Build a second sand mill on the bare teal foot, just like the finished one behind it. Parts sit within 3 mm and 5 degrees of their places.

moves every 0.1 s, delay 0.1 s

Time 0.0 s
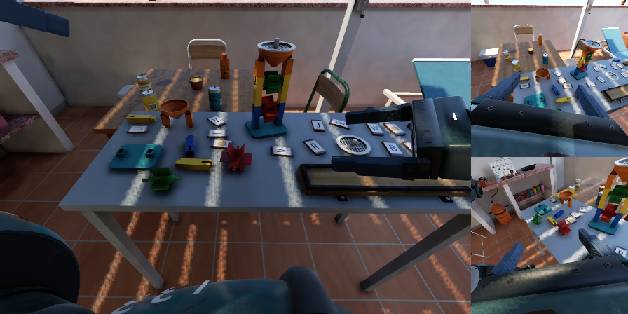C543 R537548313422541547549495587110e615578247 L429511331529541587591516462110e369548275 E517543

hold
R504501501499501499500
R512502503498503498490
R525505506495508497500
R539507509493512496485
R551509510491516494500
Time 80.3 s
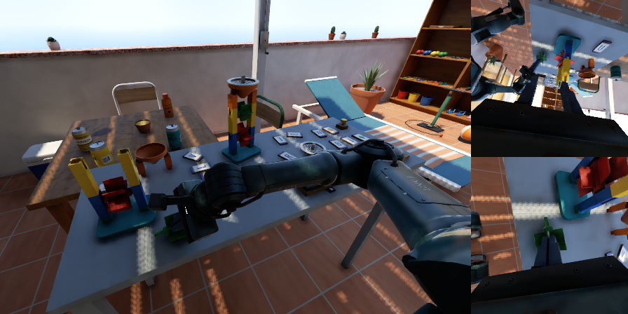C534 R461599324443579523462450578002e564559331 L391548307568568529461500592044e366553230 E477534

R492468500
R487459500502500501500
R483454499503500502500
R480451498504501502500
R478449498504501502500
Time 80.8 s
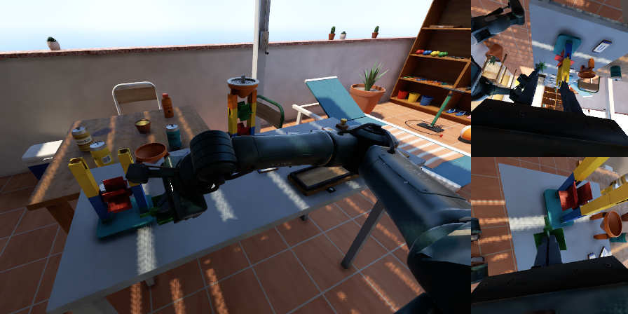C534 R456581325442578525464448577002e558551333 L391548307568568529461500592044e366553230 E477534

R475449498505500502500
R474451499505500502500e469468499
R471453502505501502500
R469457506505501503500
R466466513506501503500
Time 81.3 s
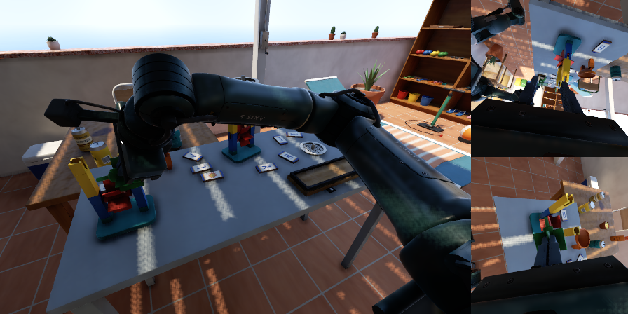C534 R442555324440573532466441573002e542535334 L391548307568568529461500592044e366553230 E477534

R465478520507501503500
R468494526507500503500
R473508527506500503500
R482518522504500503500
R490521515
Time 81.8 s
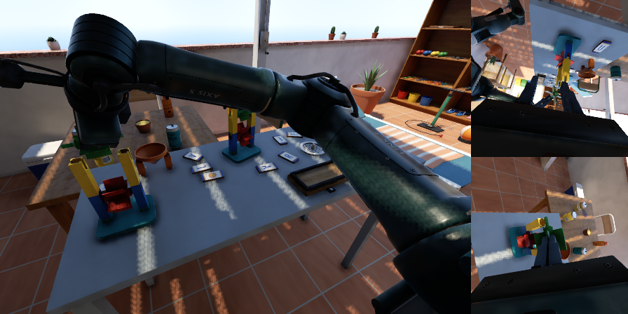C534 R426546335437567540470432566002e529531331 L391548307568568529461500592044e366553230 E477534

R496517507
R499511503
R500505500
hold
hold
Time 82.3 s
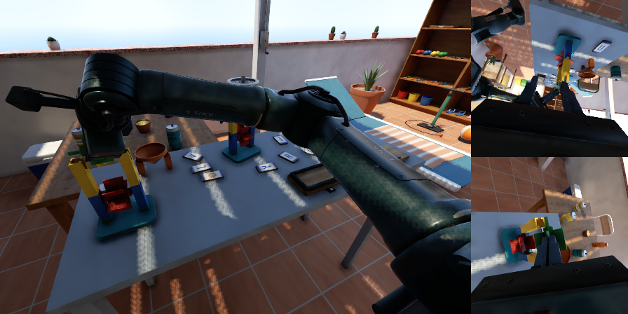C534 R423553339436565541471430565002e529535332 L391548307568568529461500592044e366553230 E477534

hold
R501501500
R501502500
R501503499
R500503497
R500504498
R500505499
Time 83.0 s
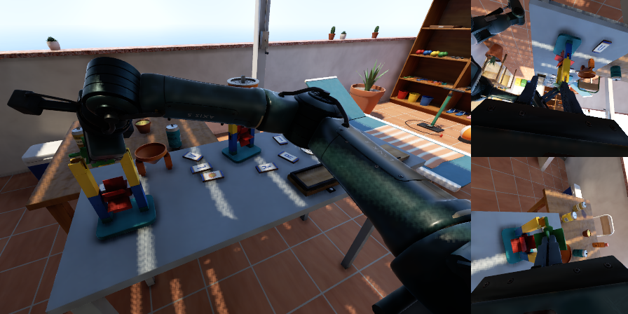C534 R423554338436565541471430565002e529536332 L391548307568568529461500592044e366553230 E477534

R501505500
R501504500
R500504500
R500505500
R500505500
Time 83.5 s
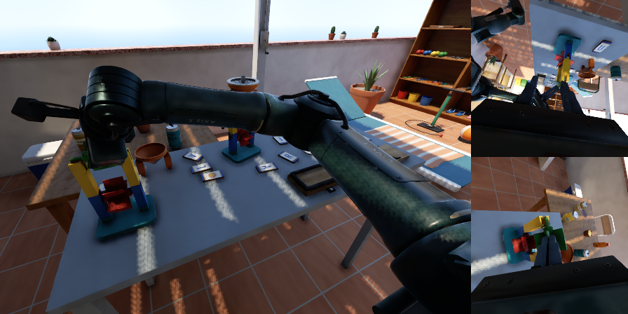C534 R423557338436565541471430565002e529537332 L391548307568568529461500592044e366553230 E477534

R500505500
R500505500
R500506500
R500506500
R500506500
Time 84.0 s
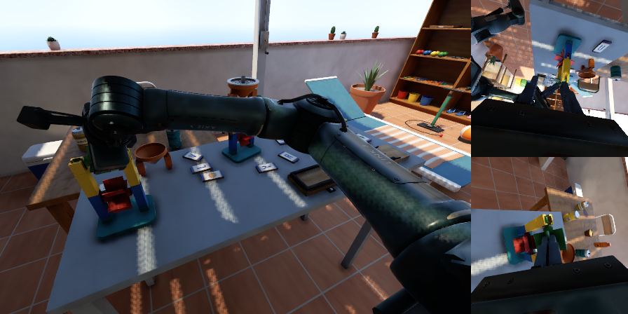C534 R423560338436565541471430565002e529539332 L391548307568568529461500592044e366553230 E477534

R500505500
R500505500
R500505500
R500505500
R500504500
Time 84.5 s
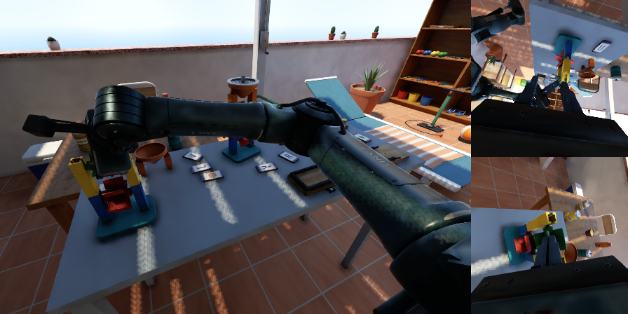C534 R423562338436565541471430565002e530540332 L391548307568568529461500592044e366553230 E477534

R500503500
hold
hold
R500500500500500500500
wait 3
R500500501500500500511
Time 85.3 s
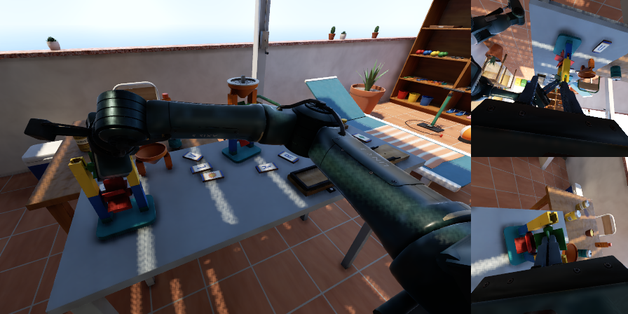C534 R423563338436565542471430565002e530541333 L391548307568568529461500592044e366553230 E477534

hold
hold
hold
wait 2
R502497500
R505493499500501500500
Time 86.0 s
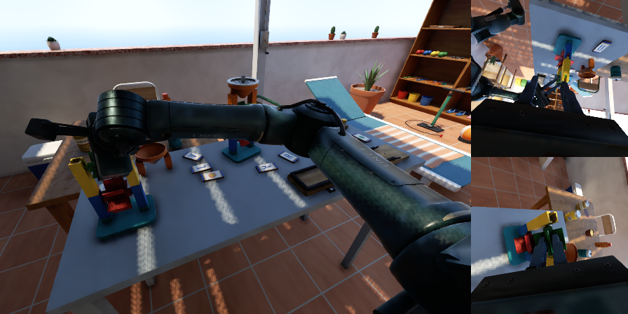C534 R423563338436565542471430565013e530541332 L391548307568568529461500592044e366553230 E477534

R510486495
R514480491
R516475492502498498500
R514472497505495496509
R508475505509491492500
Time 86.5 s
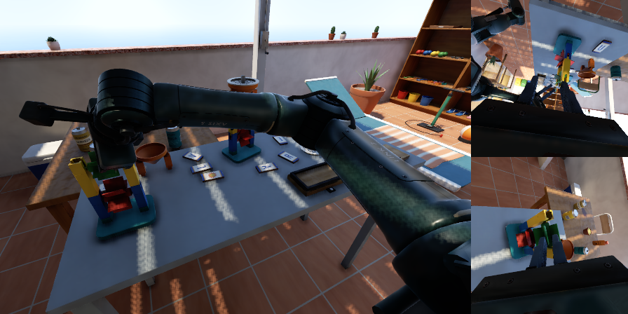C534 R429555335436565542471429564013e533536333 L391548307568568529461500592044e366553230 E477534

R503479514512488489523
R499486521515485486500
R497493525516483485526
R497499527517483484500
R499503528517483484529
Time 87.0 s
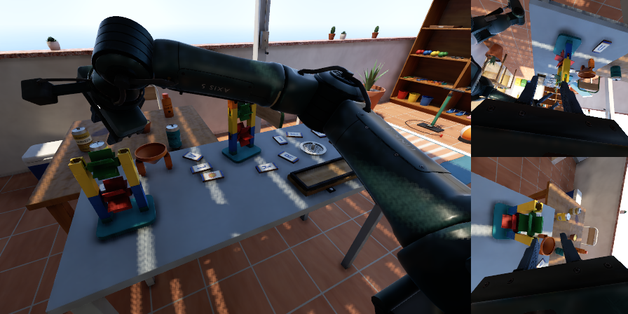C534 R430546343440568543444426537046e534527332 L391548307568568529461500592044e366553230 E477534

R500506528517482484500
R500510528517481484529
R501514529517481484500
R503518529517482484524
R504522529517482484500
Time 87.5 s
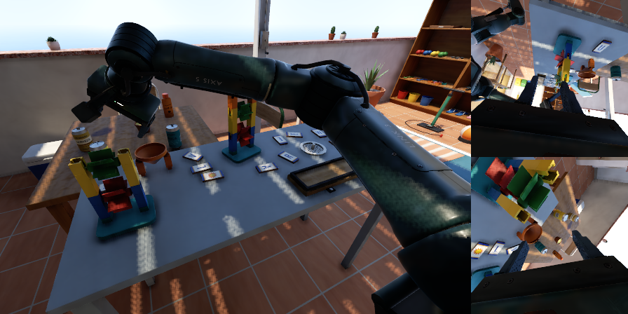C534 R430550358446571545419442493091e533526331 L391548307568568529461500592044e366553230 E477534

R505525529517482483510
R506529529516482483500
R507532529516482483500
R508534528515483484500
R508532525514485485500
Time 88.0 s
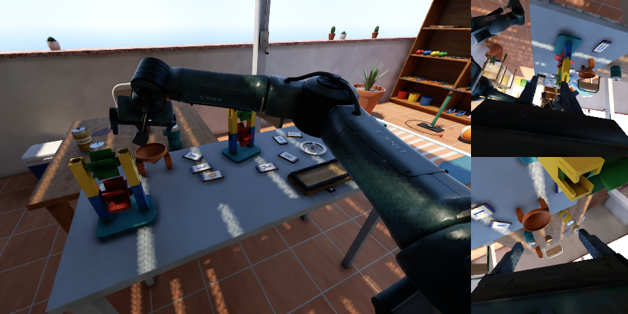C534 R433564373452572550415476452110e533530332 L391548307568568529461500592044e367553230 E477534

R506525518510489489500
R503516511506493493500
R502508505503496497500
hold
hold
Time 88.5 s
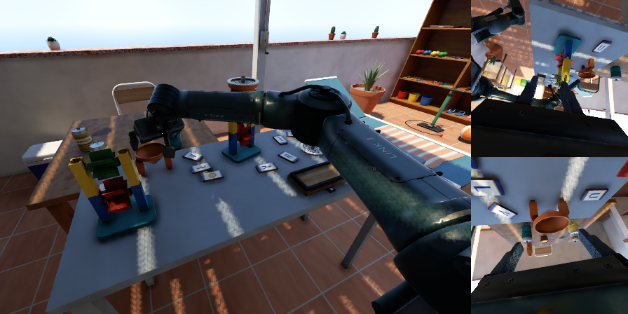C534 R435576382455572553424500435110e532534333 L391548307568568529461500592044e367553230 E477534

hold
R497504503500501500500
R493508507
R487516510500501500500
R484521513
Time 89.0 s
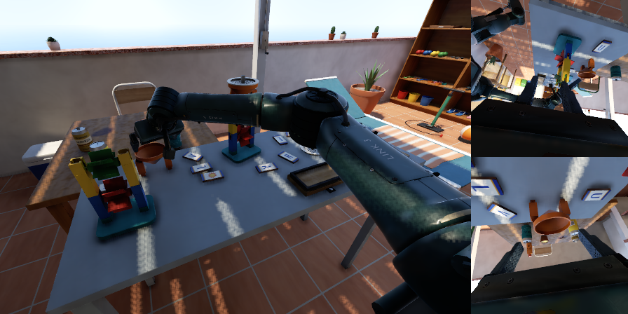C534 R435577383455572553424500435110e531536332 L391548307568568529461500592044e366553230 E477534

R483524515
R485522516501500501500
R487519514
R491515511
R494509507
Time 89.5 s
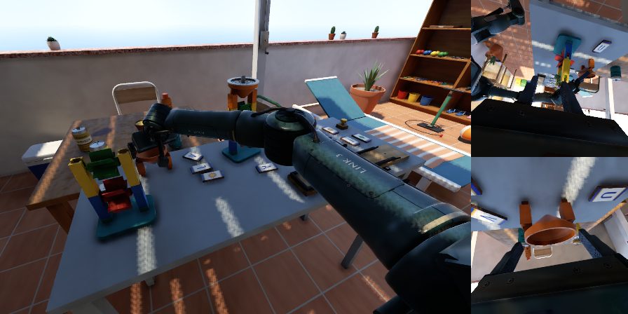C534 R426589391455571553423500436110e519543329 L391548307568568529461500592044e366553230 E477534

R497505504
hold
hold
R500500500500500500460
R500500500500500500460
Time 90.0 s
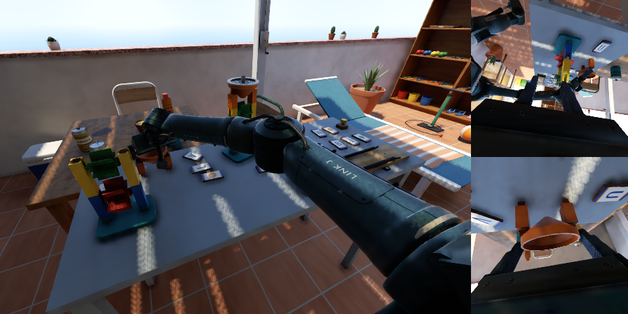C534 R425591393455571554423500436110e515545328 L391548307568568529461500592044e366553230 E477534

R500500500500500500460
R500500500500500500460
R500500500500500500490
R500500500500500500490
R500500500500500500490
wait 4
R500495501
R501489502500501500500
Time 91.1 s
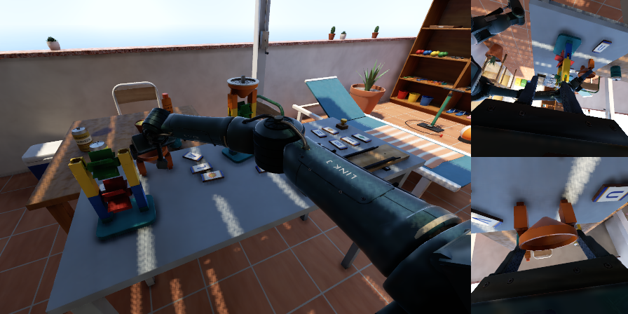C534 R425591393455571554423499436098e515545328 L391548307568568529461500592044e366553230 E477534

R500478499
R500469494
R499459487
R499452481
R498448475
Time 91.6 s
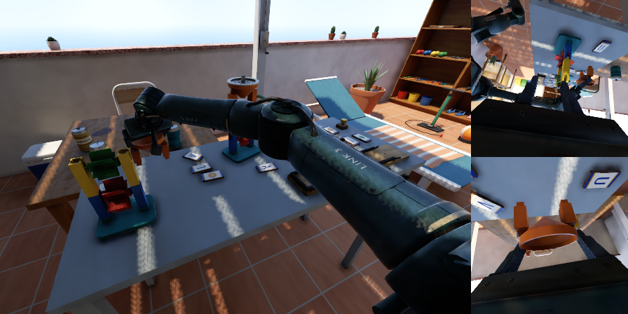C534 R424576389455571554423499437098e517538328 L391548307568568529461500592044e366553230 E477534

R498448472
R497449469
R496451466
R496454463
R496456460500501500500
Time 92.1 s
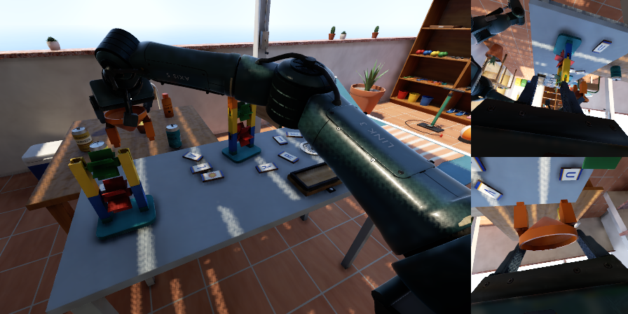C534 R423549373455571554423499437098e520523327 L391548307568568529461500592044e367553230 E477534

R496462457
R496470455
R496482457
R496493461
R497503471
